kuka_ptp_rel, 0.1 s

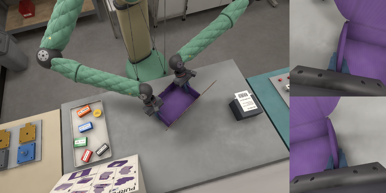R joints 46 58 -72 103 39 -50 46, 790 -350 878, 54 10 -83, 18 -98 0, 9. L joints 68 15 -102 97 32 -82 104, 742 -105 879, 55 11 -83, 19 -98 0, 9. Torso joints 852. Base. Camera 1020 -512 1802, -39 16 -91, 53 84 -8

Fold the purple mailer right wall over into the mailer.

R: PTP_REL {A1 0.28, A2 -0.31, A3 -0.57, A4 0.35, A5 -2.59, A6 -1.99, A7 0.57}
R: GRIP(5.3)
L: GRIP(5.1)
